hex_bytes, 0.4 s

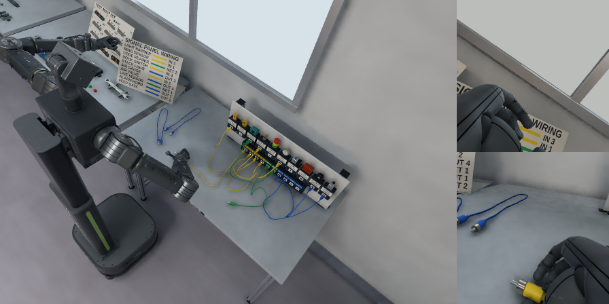R -115 1389 1002, -44 81 40, 61 -5 79, 14, tips 14 21 90, 14 58 91, 6 36 63, -8 34 55, -18 33 50. L -465 1001 1415, 96 26 -12, -13 0 -99, 15, tips 14 -21 90, 14 -59 92, 5 -37 62, -9 -34 55, -18 -33 50. Base. Camera 1390, 10 79 60, 99 -13 0

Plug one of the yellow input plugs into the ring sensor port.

7FA801801800800800DC58088268078047D57F7800800800800800800800800800800800800800800800D2B800800800800800800800800800800800800800800800800800800
